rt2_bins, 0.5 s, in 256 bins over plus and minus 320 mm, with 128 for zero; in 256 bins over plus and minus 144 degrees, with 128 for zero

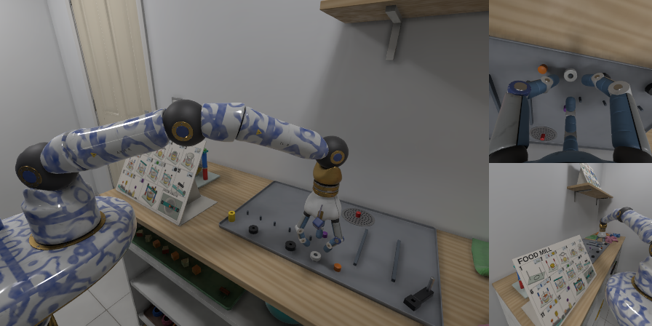R 436 -518 71, 0 0 -100, 33 94 0, 41, tips 0 -29 147, 25 14 147, -25 15 146. Base. Camera -93 -647 504, 76 53 -38, 57 -82 0

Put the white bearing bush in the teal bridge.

0 128 128 117 128 128 128 181 128 128 128 128 128 128 128 128 128 128 128 128
